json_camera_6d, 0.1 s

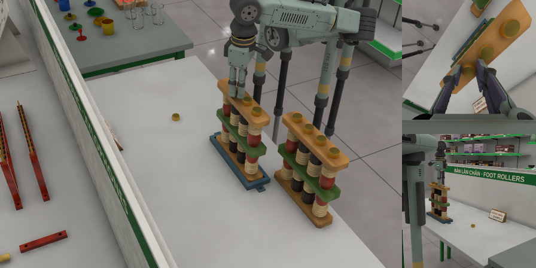R 110 -132 1332, -1 76 65, -40 59 -70, 32. Base. Camera 1021, 0 -77 -64
{"arm": {"position": [0.110, -0.132, 1.332], "rotation": [0.918, 0.262, -0.298, -0.397, 0.594, -0.700], "gripper": 0.032}, "base": [0.000, 0.000, 0.000]}

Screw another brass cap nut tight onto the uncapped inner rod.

{"arm": {"position": [0.110, -0.132, 1.332], "rotation": [0.997, -0.043, 0.058, 0.072, 0.646, -0.760], "gripper": 0.032}, "base": [0.000, 0.000, 0.000]}
